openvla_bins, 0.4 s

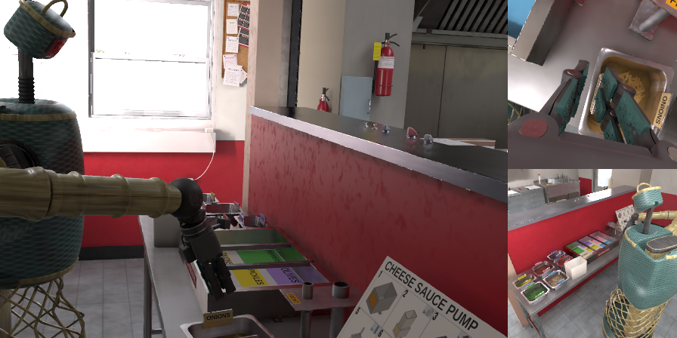R -76 267 1302, 33 89 33, 42 17 -89, 22. Camera 630, 4 -98 -17

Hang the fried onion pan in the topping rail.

122 136 111 128 128 128 49
